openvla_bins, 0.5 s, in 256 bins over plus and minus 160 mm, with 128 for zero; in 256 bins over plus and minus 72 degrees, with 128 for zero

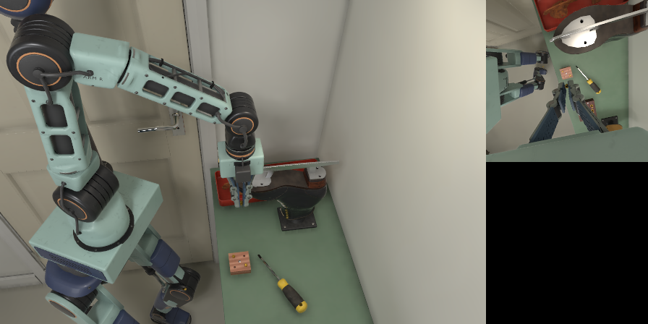R -4 91 999, 1 66 75, 99 -10 8, 8. Base. Camera 1891, 0 -65 -76

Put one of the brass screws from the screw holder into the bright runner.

155 57 159 128 128 128 11 128 128 128
